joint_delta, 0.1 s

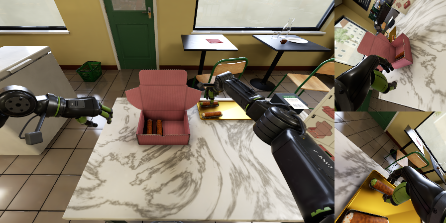R joints 77 18 -73 33 57 -52 16, 735 -248 44, 0 -10 -99, 100 3 0, 40, tips 15 18 125, 24 74 125, 6 74 125, -10 40 66, -22 39 60. L joints 58 80 -52 120 100 -51 -36, 436 252 176, 31 -5 -95, -38 91 -17, 34, tips 15 -22 125, 24 -71 126, 6 -71 125, -10 -40 66, -22 -39 60. Torso joints 375. Base. Camera 106 2 549, 72 1 -69, 1 -100 0

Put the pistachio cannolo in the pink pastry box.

R486483505464501526481492t500505500i500495500m500495500r500500499l500500500 L500500500500500500500499t500500500r500500500l500500500 B500500500
